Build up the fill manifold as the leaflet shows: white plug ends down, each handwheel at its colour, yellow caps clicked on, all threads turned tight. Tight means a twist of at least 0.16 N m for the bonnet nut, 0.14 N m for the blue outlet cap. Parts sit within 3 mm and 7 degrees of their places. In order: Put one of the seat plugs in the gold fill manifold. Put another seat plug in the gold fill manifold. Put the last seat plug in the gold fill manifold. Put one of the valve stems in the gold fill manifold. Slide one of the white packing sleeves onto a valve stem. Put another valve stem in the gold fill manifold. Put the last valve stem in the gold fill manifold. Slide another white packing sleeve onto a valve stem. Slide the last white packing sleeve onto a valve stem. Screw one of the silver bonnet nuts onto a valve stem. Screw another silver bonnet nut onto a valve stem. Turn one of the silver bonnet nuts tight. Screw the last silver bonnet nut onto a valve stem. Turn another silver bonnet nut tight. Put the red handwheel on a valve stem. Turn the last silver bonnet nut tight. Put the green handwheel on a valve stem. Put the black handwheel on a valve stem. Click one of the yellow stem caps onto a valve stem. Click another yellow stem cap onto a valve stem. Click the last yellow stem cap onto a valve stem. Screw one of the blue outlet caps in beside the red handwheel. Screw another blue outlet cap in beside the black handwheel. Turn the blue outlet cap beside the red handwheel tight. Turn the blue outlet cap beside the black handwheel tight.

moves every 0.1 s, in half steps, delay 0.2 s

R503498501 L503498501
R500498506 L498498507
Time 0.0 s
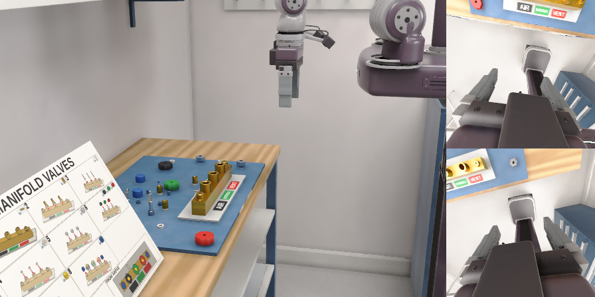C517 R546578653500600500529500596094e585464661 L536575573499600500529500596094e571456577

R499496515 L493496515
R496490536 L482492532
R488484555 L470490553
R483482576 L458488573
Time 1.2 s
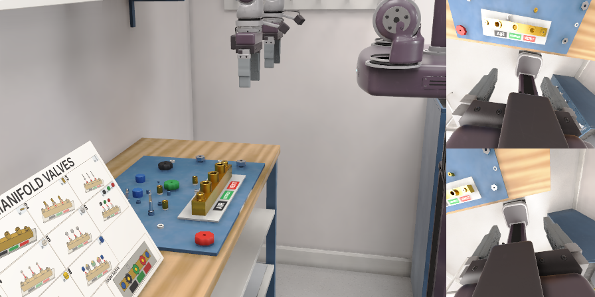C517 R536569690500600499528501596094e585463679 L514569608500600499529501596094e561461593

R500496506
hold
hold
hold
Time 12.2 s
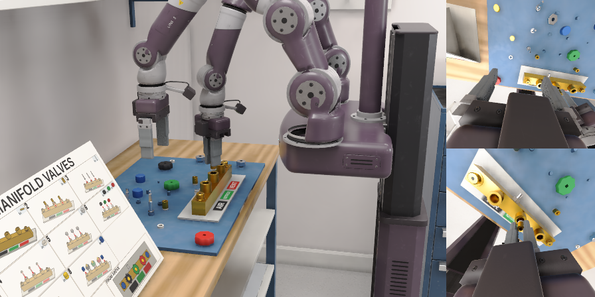C517 R489623602499600500436500576015e522504613 L456602566500600500525500597094e505496551

hold
R502504499
R499510498
R499518498
R502522499
R502518499
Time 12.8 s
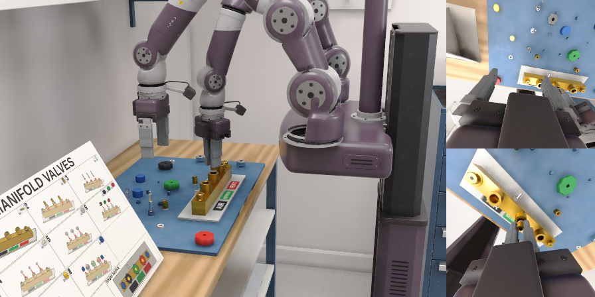C517 R489624602500600500436500576015e521505612 L456602566500600500525500597094e505496551

R502512499
hold
hold
R503498501
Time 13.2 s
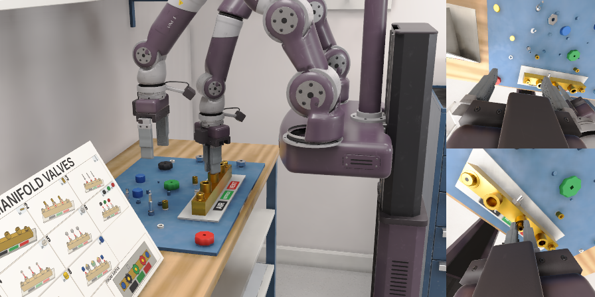C517 R489628601499600500436500576015e518508611 L456602566500600500525500597094e505496551

hold
hold
R503498501500500500511
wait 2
R502500499
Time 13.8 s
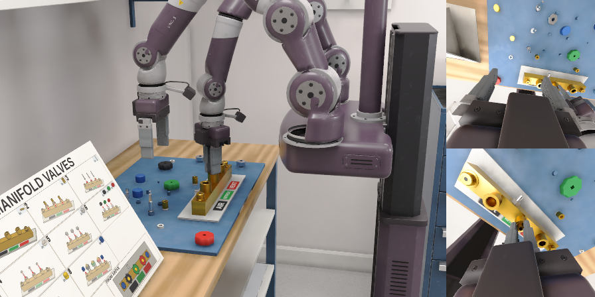C517 R489628602499600500436500576020e518508612 L456602566500600500525500597094e505496551

L503502503
L503510510
R501492504 L505522522
R497482511500502500500 L506538534500502500500
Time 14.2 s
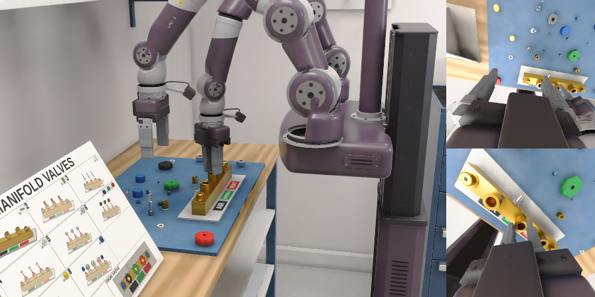C517 R489629601499600500436500576026e518509611 L456602566500600500525500597094e505496551

R491480524500504500500 L510556545500504500460
R482486537500506500500 L511574553501504502460
R473494548500508500503 L508584552501504502460
R468500558500510500500 L507588542501502502474
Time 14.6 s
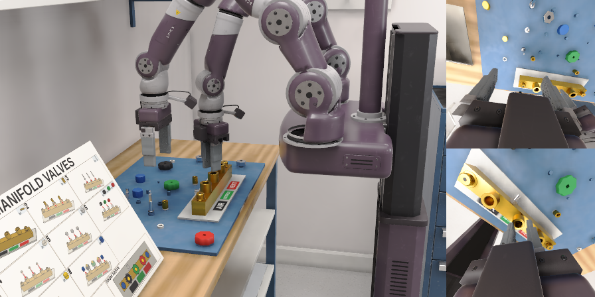C517 R488626604500600500437500577026e519507614 L457610572500600500526500597085e500501556

R467508563500510500500 L507580527
R469520562500510500500 L507566515
R473532555503508501500 L504548505
R478542543503506501500 L503532501
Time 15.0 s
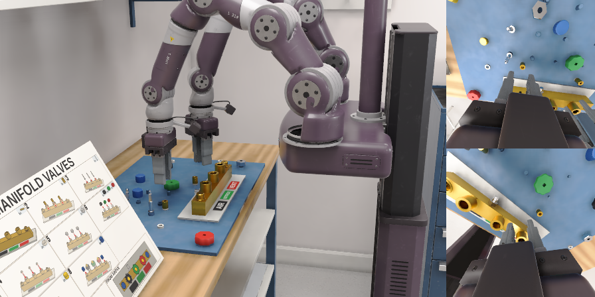C517 R481626616500600499442501581029e515508621 L458629581500600499527501596029e493512565

R486540528501504502500 L502516499
R494528514501504502500
R500516506
hold
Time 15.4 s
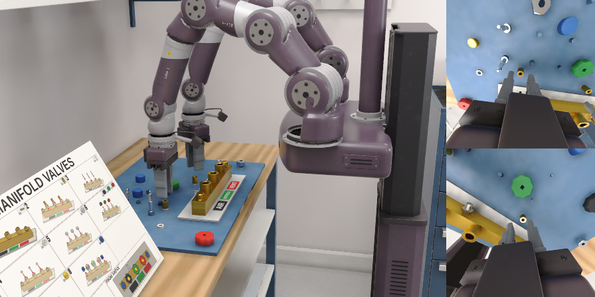C517 R476634625500600499446501584029e509515627 L458637582499600500527500596029e490518567

hold
hold
hold
hold
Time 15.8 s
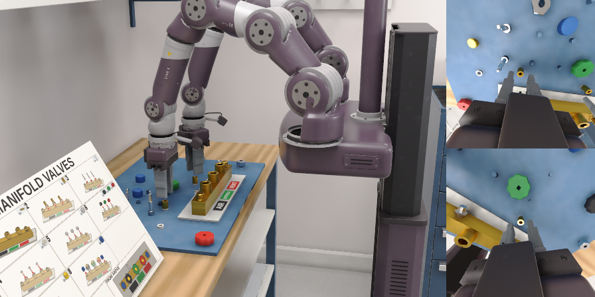C517 R476636626500600499447500585029e508517627 L458637582499600500527500596029e490518567

R502504499 L502504499
R502510499 L502512499
R500518500 L502520499
R500524500 L500524500
R502522499 L502522499
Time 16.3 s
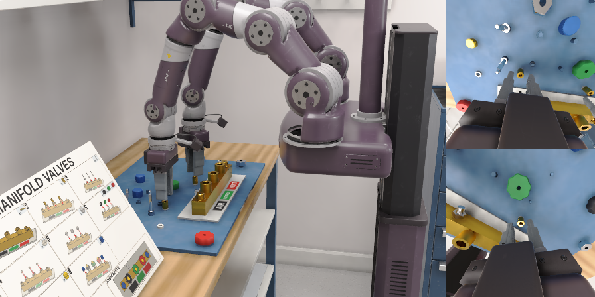C517 R476638626499600500447500585029e507518627 L458638582499600500527500596029e489519567

R502512499 L502514499
R502504499
hold
R502500499500500500482 L502498499500502500482
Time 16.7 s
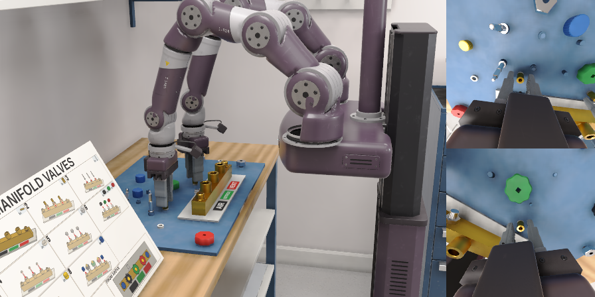C517 R475642626500600500447500585029e505521627 L458643582499600500527500596029e487523568

hold
R502498499
hold
hold
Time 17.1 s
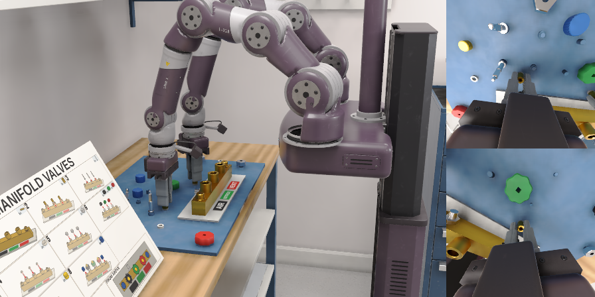C517 R475643626500600500447500585015e505522627 L458643582499600500528500596014e487523568

R502498499500500500495 L503498501500498500496
hold
L502498499
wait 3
L502488499
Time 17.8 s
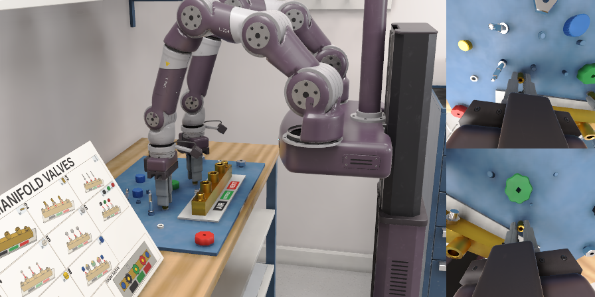C517 R475642626500600500447500585015e505522627 L458643582499600500527500596014e487523568

L502474499
L506452500
L513434500
L528426502
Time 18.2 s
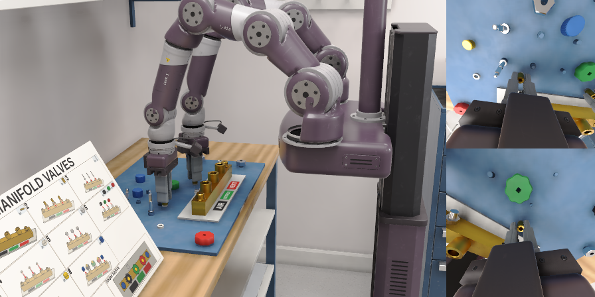C517 R475642626500600499447500585015e505522627 L458639582499600500527500596014e488521567

L547430502
L570446503
L585466504
L587484504
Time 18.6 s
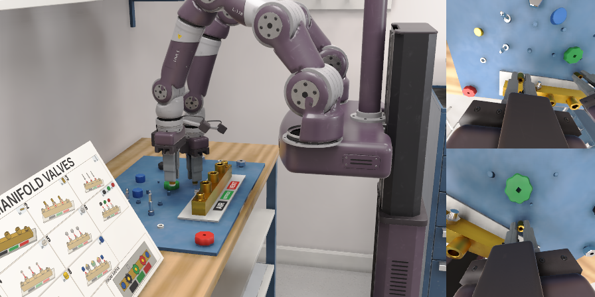C517 R475642626500600499447500585015e505522627 L465625583498600500527500596014e497509565

L577496505
L558504503
L534510502
L517508501
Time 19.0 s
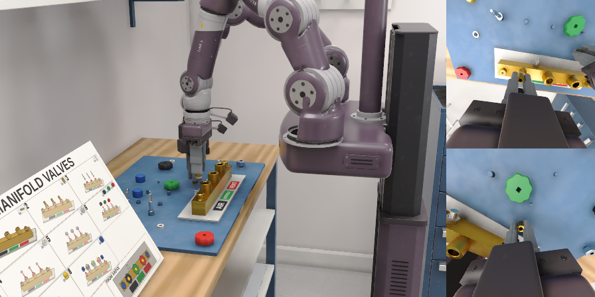C517 R475642626500600500447500585015e505522627 L481622584499600500527500596014e507502566

hold
L504498499
hold
hold
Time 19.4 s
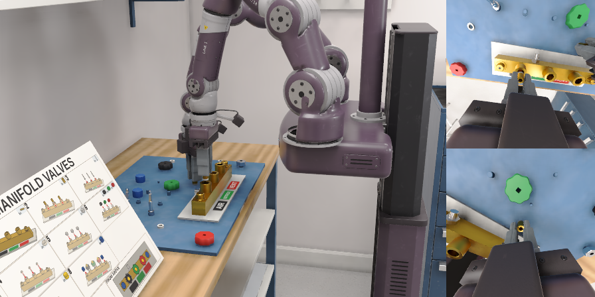C517 R475642626500600499447500585015e505522627 L485623584499600500527500596014e508502567

hold
L502504499
L502510499
L502518499
L502522499
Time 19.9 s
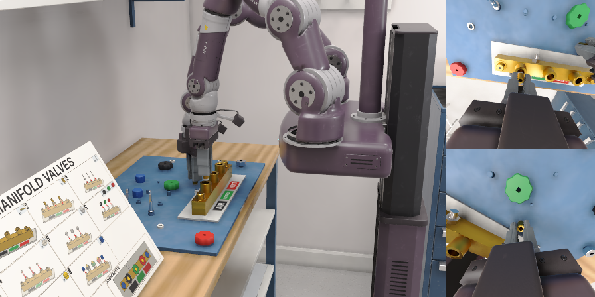C517 R475642626500600500447500585015e505522627 L485623584499600500527500596014e508502567

L500518500
L502512499
L502506499
hold
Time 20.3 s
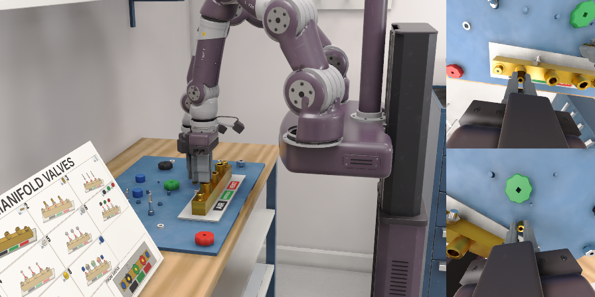C517 R475642626500600500447500585015e505522627 L485628584499600500527500596014e506505569

hold
L502498499501502502512
hold
L504498499500500500500
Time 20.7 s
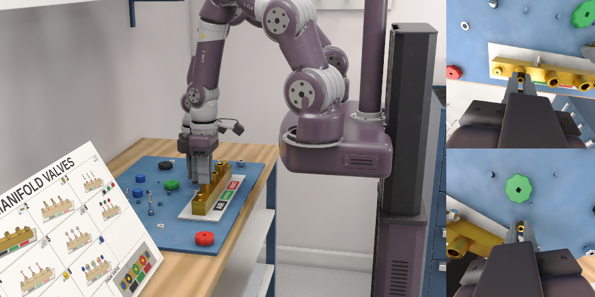C517 R475642626500600500447500585015e505522627 L485629584499600500527500596014e505506570

hold
R502496499
R502486499
R502470499 L500498500
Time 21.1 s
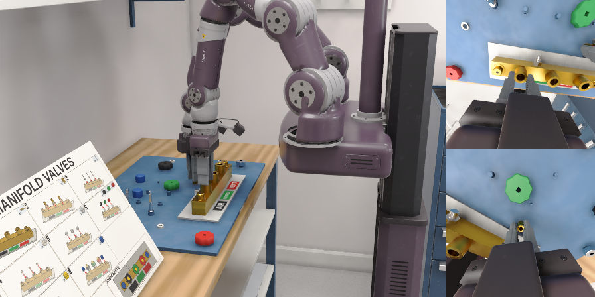C517 R475642626500600500447500585015e505522627 L485629584499600500528500596026e505506569

R502446499 L492488501
R504426499 L479480500
R511422496 L458482499
R525432492 L436490497500502500495
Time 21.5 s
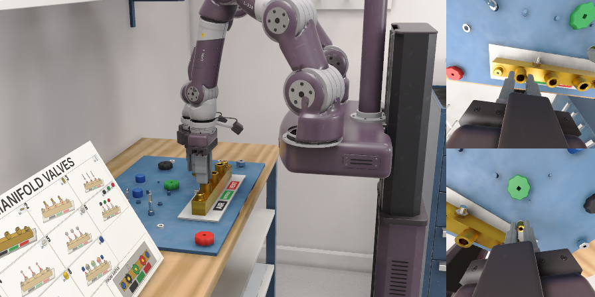C517 R475634626499600499447500585015e508517627 L483627585499600500528500596026e505506569

R542454487 L417496497
R557476482 L405500497500502500500
R564492478 L400500496
R562500478 L398500497501502502500
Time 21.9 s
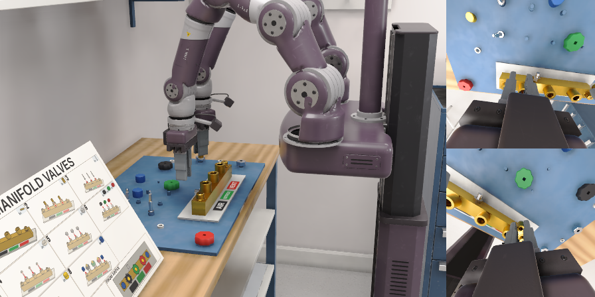C517 R482622624499600500447500585015e517506627 L469626584500600500529500596021e500507566

R548504485 L399502498
R531508490 L399502498501502502500
R515506495 L399502498
L400502496499502503500
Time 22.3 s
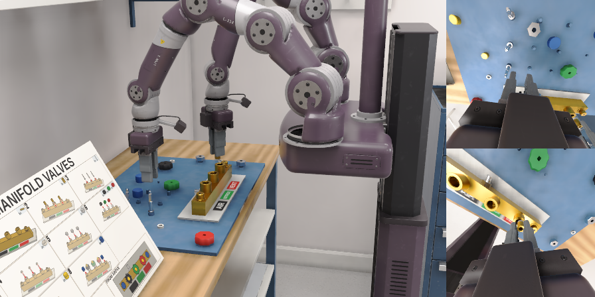C517 R493622620499600500447500585015e523502624 L447626583500600501530499595021e490515564

L411502497
L426502498501502504500
L448500500
L468498500
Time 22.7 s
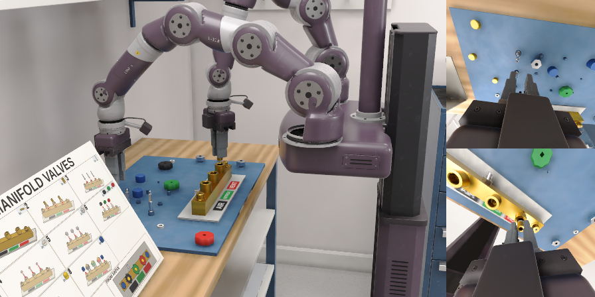C517 R494623620500600500447500585015e523502624 L426627582500600500532500595021e480527563

L487498500
hold
hold
hold
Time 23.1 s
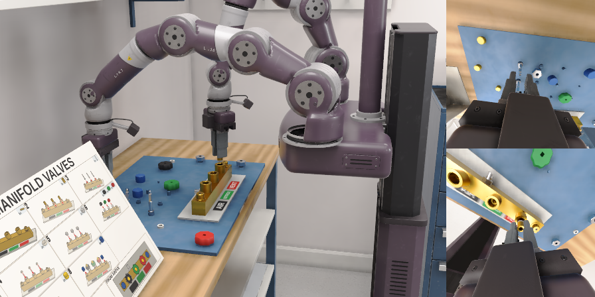C517 R494623620500600500447500585015e523502624 L420627581500600501532499595021e477533562

hold
R502502499 L500506500
R502508499 L498514501498500501500
R503518501 L500526500
R503524501 L503534501
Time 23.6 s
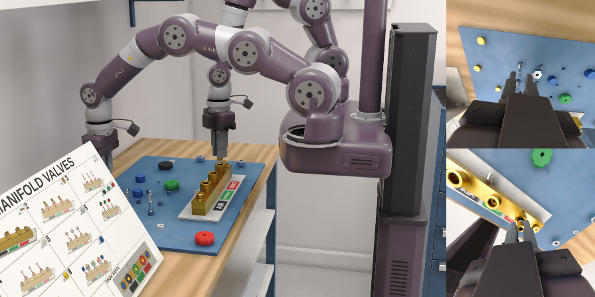C517 R494623620500600500447500585015e523502624 L420628582499600501532500595021e477533562

R502520499 L502538499
R502512499 L502536499
L502528499
L504516501
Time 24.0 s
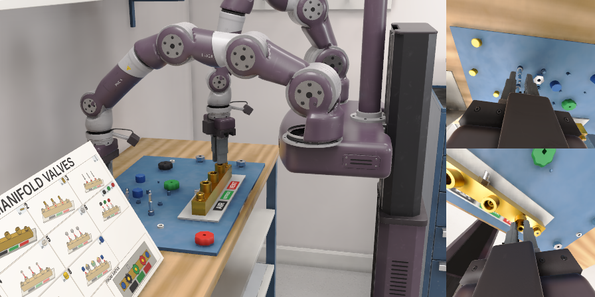C517 R494628620500600499447500585015e520506623 L420635582499600500532500595021e475538563

L504506499
L502502499
hold
hold
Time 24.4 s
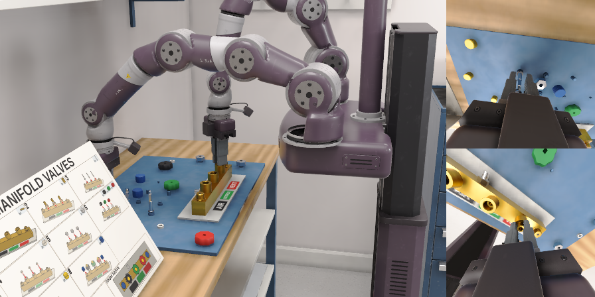C517 R494629620500600499447500585015e519506623 L420639582499600500532500595021e474541563

L502496499500500500479
hold
hold
hold
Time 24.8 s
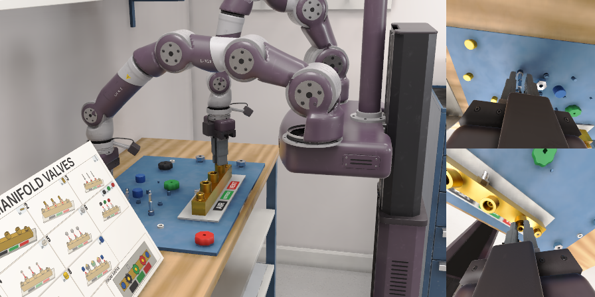C517 R494629620500600499447500585015e519506623 L420639582499600500532500595016e474542563

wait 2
R502498499500498500511 L503492501
L504482501
L506466500
R503498501 L511452503
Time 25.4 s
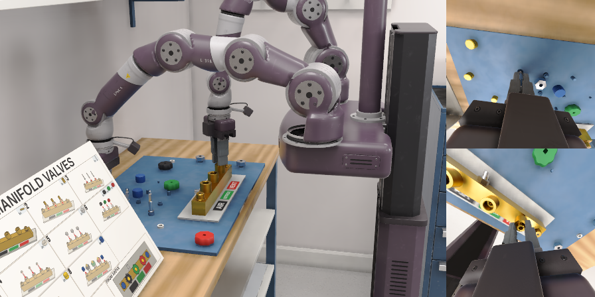C517 R494629620500600499446500584021e519506623 L420639582499600500532500595007e474541563

R498488507 L532442509
R492480515501502502500 L555436516
R481482533 L583438522
R469490554500502500503 L605448528
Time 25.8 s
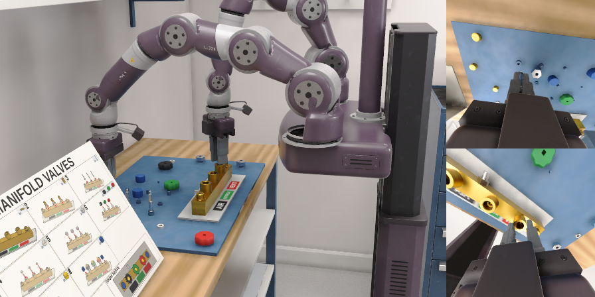C517 R493628621500600499446500584026e520505624 L423630582498600500532500595007e478532563

R452496574500504500500 L617464532
R442498588 L622480535
R437500593502504499500 L624490534
R438502595502506499500 L623496532
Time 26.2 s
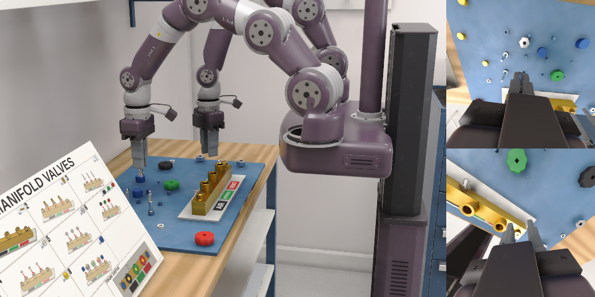C517 R485625634500600499448501586029e518506631 L446619590498600500532501595007e490515566

R438504597503506501500 L623498532
R438512595 L621498531
R440524595503504501500 L610500528
R439534593503504501500 L593502523
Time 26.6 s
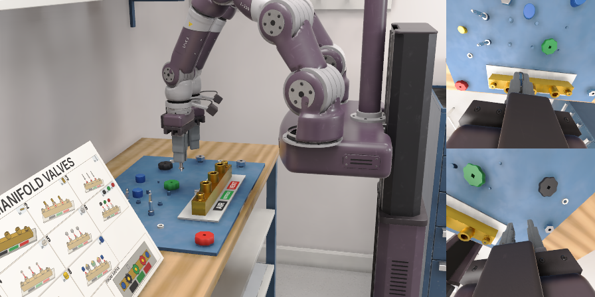C517 R471626654500600499451501587029e512512643 L471618597498600500532501595007e504506571

R443540585503504501500 L566506517
R453538571503504501500 L541510510501500497500
R468528550
R480516529 L508502498
